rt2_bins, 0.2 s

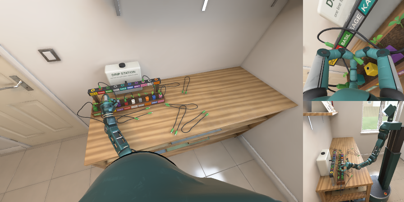R 678 174 122, 98 1 -21, -21 -6 -98, 8, tips 0 -10 133, 12 7 137, -12 7 137. Base. Camera 105 -18 708, 62 -15 -77, -24 -97 0

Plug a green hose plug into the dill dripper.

0 128 128 123 128 128 128 254 128 128 128 128 128 128 128 128 128 128 128 128
